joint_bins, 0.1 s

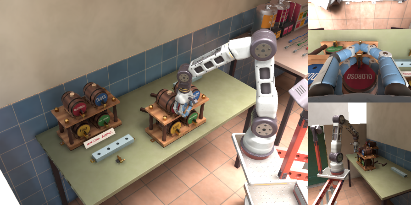R joints 19 7 121 0 53 -55, 684 -133 228, -2 0 -100, 80 59 -2, 0, tips 19 -5 146, 18 8 146, -18 14 147, -18 -15 147. Torso joints 366. Base. Camera 925 1134 1329, -5 -78 -63, -100 6 0

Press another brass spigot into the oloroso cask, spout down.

128 129 127 128 128 128 1 128 128 128 128 128 128 128 128 128 128 128 128 128 128 128 128
